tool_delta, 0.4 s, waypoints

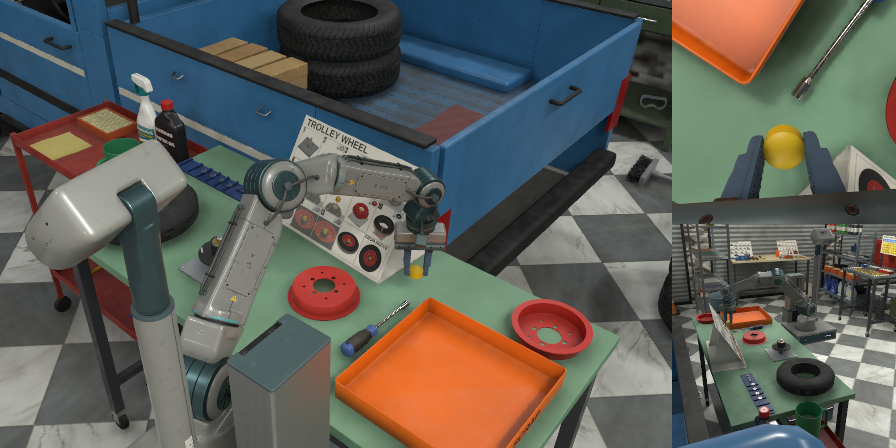R 200 968 1215, 0 100 0, -100 0 3, 32. Base. Camera 1939, 1 57 82, 100 -1 0

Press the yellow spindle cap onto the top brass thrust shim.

R466659480500499536488 B500500500
